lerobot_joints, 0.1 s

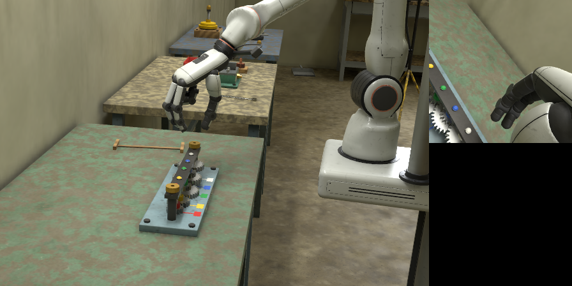R joints -19 -6 127 18 26 -40, 518 220 157, 2 2 -100, 84 55 3, 42, tips 22 35 176, 34 98 178, 9 98 177, -14 57 94, -31 56 84. Torso joints 497. Base. Camera 144 1722 628, 19 -93 -32, -97 -22 5
{"j1.pos": -19.1, "j2.pos": -6.1, "j3.pos": 127.3, "j4.pos": 17.5, "j5.pos": 26.4, "j6.pos": -40.1, "grip.pos": 31, "thumb_x.pos": 21.6, "thumb_y.pos": 34.7, "thumb_z.pos": 176.2, "index_x.pos": 33.6, "index_y.pos": 98.0, "index_z.pos": 177.7, "middle_x.pos": 8.9, "middle_y.pos": 98.3, "middle_z.pos": 177.5, "ring_x.pos": -14.1, "ring_y.pos": 56.8, "ring_z.pos": 93.6, "little_x.pos": -30.7, "little_y.pos": 55.6, "little_z.pos": 84.2, "t1.pos": 497.3, "forward.pos": 0.0, "left.pos": 0.0, "turn_left.pos": 0.0}

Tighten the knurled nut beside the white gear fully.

{"j1.pos": -16.1, "j2.pos": -4.4, "j3.pos": 128.5, "j4.pos": 27.7, "j5.pos": 26.5, "j6.pos": -55.5, "grip.pos": 31, "thumb_x.pos": 21.8, "thumb_y.pos": 34.4, "thumb_z.pos": 176.2, "index_x.pos": 33.5, "index_y.pos": 98.1, "index_z.pos": 177.7, "middle_x.pos": 8.9, "middle_y.pos": 98.5, "middle_z.pos": 177.5, "ring_x.pos": -14.2, "ring_y.pos": 56.9, "ring_z.pos": 93.9, "little_x.pos": -30.0, "little_y.pos": 55.4, "little_z.pos": 84.6, "t1.pos": 497.2, "forward.pos": 0.0, "left.pos": -0.1, "turn_left.pos": 0.0}
